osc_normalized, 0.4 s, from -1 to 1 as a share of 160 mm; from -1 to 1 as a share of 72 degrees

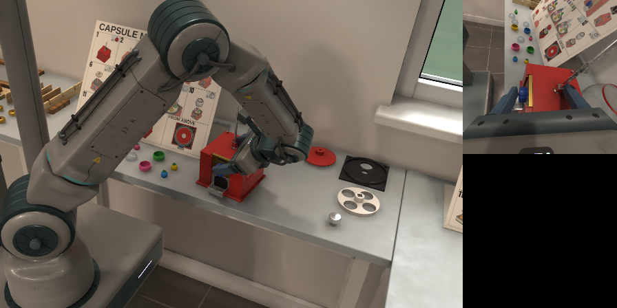R 223 433 99, -73 34 -60, 14 93 35, 86. Base. Camera 535 -426 718, -28 78 -56, 92 38 7

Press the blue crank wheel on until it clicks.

[0.004, -0.003, -0.001, 0.003, -0.003, 0.001, -0.89, 0.000, 0.000, 0.000]
